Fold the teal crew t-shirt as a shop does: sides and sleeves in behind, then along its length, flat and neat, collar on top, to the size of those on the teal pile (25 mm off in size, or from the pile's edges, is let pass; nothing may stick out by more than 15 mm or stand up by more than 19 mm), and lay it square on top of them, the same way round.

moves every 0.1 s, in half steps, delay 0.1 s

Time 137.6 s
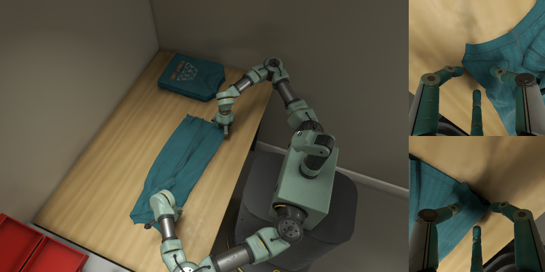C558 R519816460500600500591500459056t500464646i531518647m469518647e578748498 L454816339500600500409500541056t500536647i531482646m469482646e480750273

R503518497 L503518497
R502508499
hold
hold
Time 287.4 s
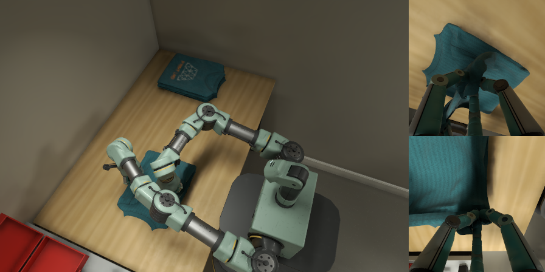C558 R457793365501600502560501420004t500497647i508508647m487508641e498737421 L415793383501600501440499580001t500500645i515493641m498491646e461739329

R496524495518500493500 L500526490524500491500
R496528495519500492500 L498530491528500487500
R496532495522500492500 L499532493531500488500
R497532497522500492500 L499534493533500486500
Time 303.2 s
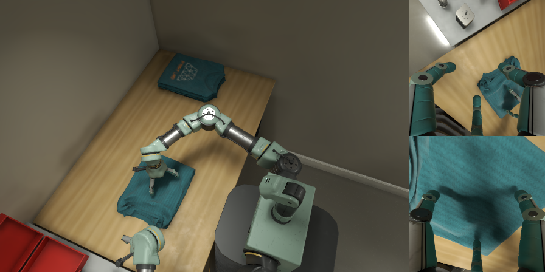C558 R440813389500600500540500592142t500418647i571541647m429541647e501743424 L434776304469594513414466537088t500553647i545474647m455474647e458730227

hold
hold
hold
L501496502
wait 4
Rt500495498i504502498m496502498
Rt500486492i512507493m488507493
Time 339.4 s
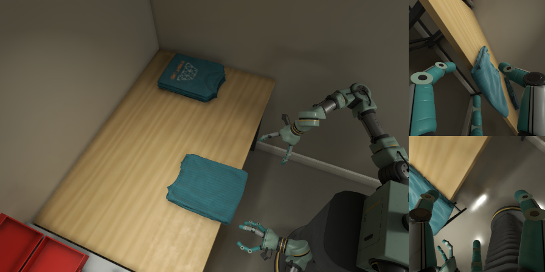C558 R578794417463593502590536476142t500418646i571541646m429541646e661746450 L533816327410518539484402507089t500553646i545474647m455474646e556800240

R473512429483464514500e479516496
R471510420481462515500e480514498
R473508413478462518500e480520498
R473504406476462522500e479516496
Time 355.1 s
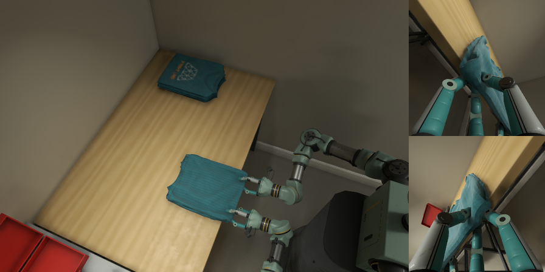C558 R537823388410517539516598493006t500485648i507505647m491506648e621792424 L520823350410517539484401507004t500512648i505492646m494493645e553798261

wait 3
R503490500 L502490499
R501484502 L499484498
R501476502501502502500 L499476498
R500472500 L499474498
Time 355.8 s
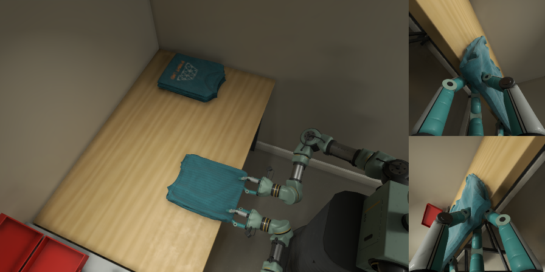C558 R537822388410518539516598493006t500485648i507505647m491506648e621792424 L520822349410517539484401507004t500512648i505492646m494493645e553798261

R500470500 L499470498
R498468501 L497468500
R500466503 L497464500
R500462503 L497462500e490474500
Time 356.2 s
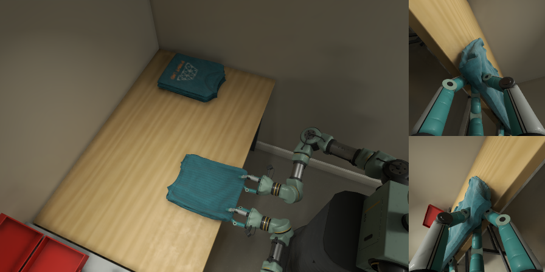C558 R536818388410517540516599493006t500485648i507505647m491506648e621790425 L519818349410517539484401507004t500512648i505492646m494493645e552796260

R500460503 L499460498
R498456501 L499458498
R500456503 L499456498
R501454502 L499454498
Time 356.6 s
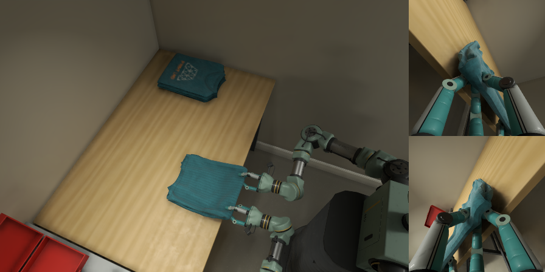C558 R536812389410517540515599493006t500485648i507505647m491506648e621787426 L518812349410517539484401507004t500512648i505492646m494493645e550792260

R501452502500500500500e493468508 L500452500
R502452499499500498500 L502452499499500498500
R502450499 L502448499
R503448497499500498500 L502448499500500497500
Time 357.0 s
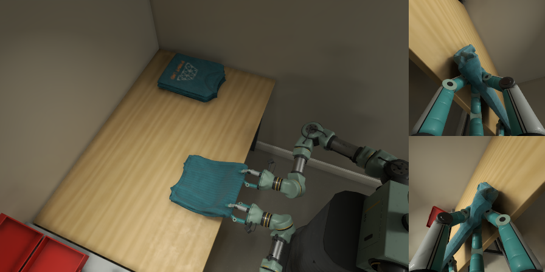C558 R535804389410517540516598493006t500485648i507505647m491506648e620783427 L518804350410517539484402507004t500512648i505492646m494493645e549789260

R503446500499500498500 L503446497500500497500
R503444500 L502446499e490468503
R503444500499500498500 L502444499499500498500
R502444499 L502444499499500498500
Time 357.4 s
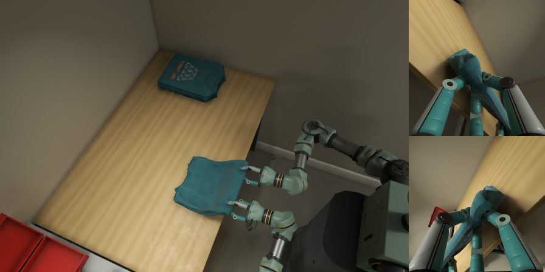C558 R536796389410519540517598492006t500485648i507505647m491506648e620778428 L518796350410519539482402507004t500512648i505492646m494493645e548785260

R503444497500500497500 L503442497
R503442497500500497500 L503442497499500498500
R503442497m519488487 L503442497499500498500
R502442499497500497500 L502442499499500496500
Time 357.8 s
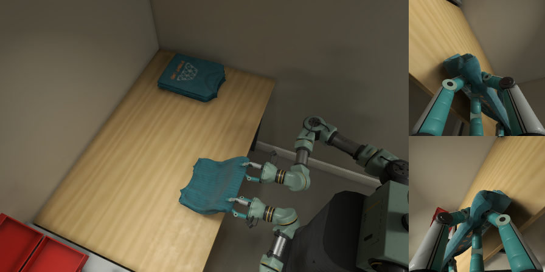C558 R536787389410520539518598492006t500485648i507505647m491506648e619773429 L518787349410520539481402508004t500512648i505492646m494493645e546780261

R503442500e494458499 L502442499
R503442500 L502442499
R504440499499500498500 L504442499499500498500
R506442498 L506440498
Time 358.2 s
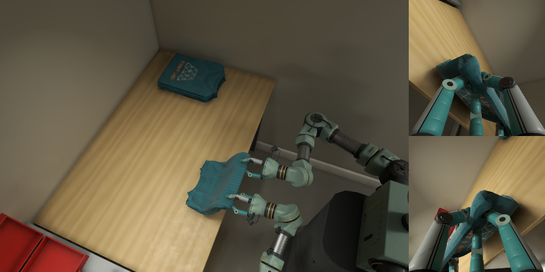C558 R536778389411522539520598491006t500485648i507505647m491506648e618766429 L518777350411522539480402509004t500512648i505492646m494493645e545774262

R507440497499500496500 L507440497497500497500
R509442495 L509440495
R509442495 L509442495499500496500
R512444496499502498500 L511444494
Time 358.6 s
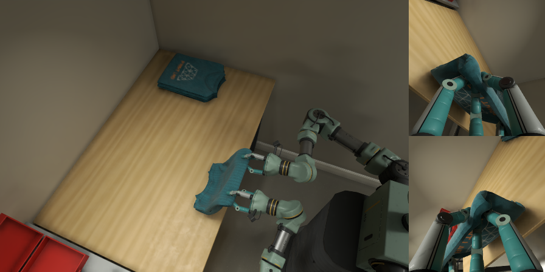C558 R536768389411524539522597491006t500485648i507505647m491506648e617760429 L519768349411524539478403510004t500512648i505492646m494493645e544768263

R513444494497502497500 L513444494
R515446493 L515446493499498498500
R515448493 L515448493
R515452493499500498500 L515452493497500497500
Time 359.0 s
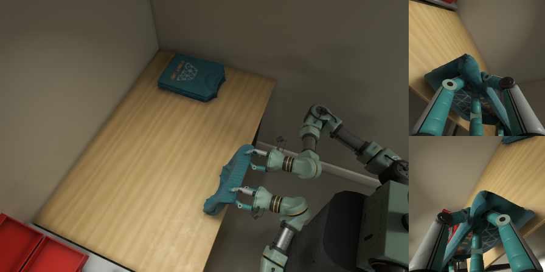C558 R538759388412525539523597490006t500485648i507505647m491506648e617753428 L520759349412525539477403510004t500512648i505492646m494493645e544762265

R515454493499500498500 L515456493
R516458492499500496500 L516458492499500496500
R519462492499500496500 L518462491499500496500
R521464491498500494500 L521462491499500496500
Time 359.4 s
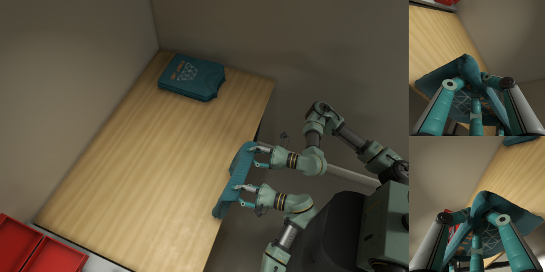C558 R540752387412527539524596489006t500485648i507505647m491506648e617747428 L522752348412527539475404511004t500512648i505492646m494493645e544756266

R524468491 L522466490499500496500
R525468490499500496500 L525468490497500497500
R525472490499500496500 L527472489496500495500
R525474490499500496500 L526474487
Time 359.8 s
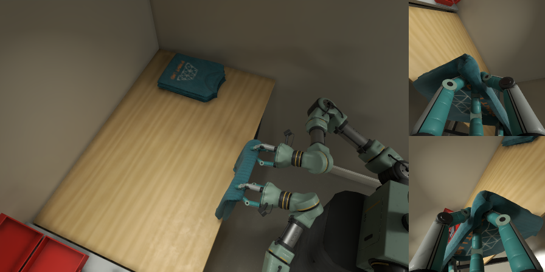C558 R543747385413530539527595488006t500485648i507505647m491506648e618741427 L526746346413530539472405512004t500512648i505492646m494493645e544749266

R524478488497500497500 L524476488499498496500
R524480488497500497500 L524478488499498496500
R522480490497500497500 L522482490
R521484491 L521484491497500497500
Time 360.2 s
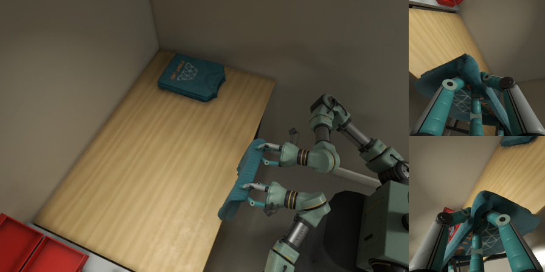C558 R547743384413532538529595487006t500485648i507505647m491506648e619735427 L529743344413533538470405513004t500512648i505492646m494493646e545742265

hold
R507494497 L507492497
R504496499
hold
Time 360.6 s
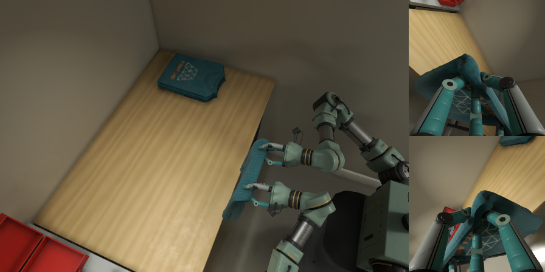C558 R549741383414533538530594487006t500485648i507505647m491506648e620732426 L532741343414534537469406514004t500512648i505492646m494493645e546738265

hold
hold
hold
hold
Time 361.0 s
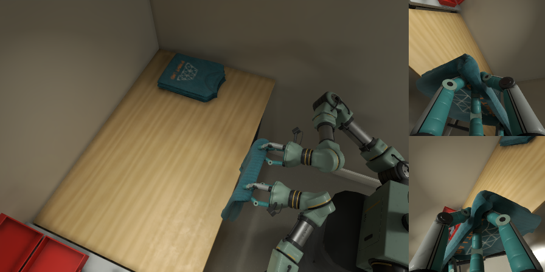C558 R549741383414533538530594487006t500485648i507505647m491506648e621731426 L532741343414534537469406514004t500512648i505492646m494493646e546738265

hold
hold
hold
hold
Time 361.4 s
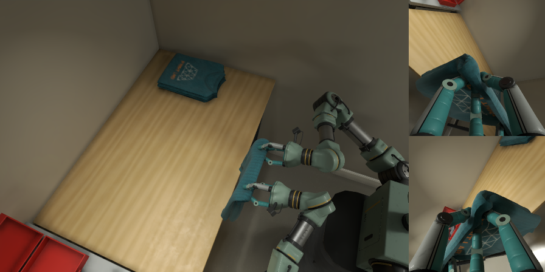C558 R549741383414533538530594487006t500485648i507505647m491506648e621731426 L532741343414534537469406514004t500512648i505492646m494493645e546738265

hold
hold
hold
hold
